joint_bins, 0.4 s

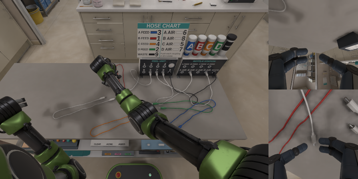R joints -38 46 55 -35 -82 -110, 656 156 882, 4 8 -100, -86 52 1, 27, tips 0 -23 130, 12 21 131, -12 21 130. L joints 45 3 135 -26 -84 -106, 411 582 1010, 61 32 -72, -41 91 6, 27, tips 0 23 130, 12 -21 131, -12 -21 131. Torso joints 570. Base. Head 0 54. Camera 106 2 1566, 58 0 -82, 0 -100 0

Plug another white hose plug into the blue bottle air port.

128 125 131 127 129 129 50 128 130 127 128 127 128 128 127 128 128 128 128 128 128 128 54 128 128 128 128 128 128 128 128 128 128 128 128 128 128 128
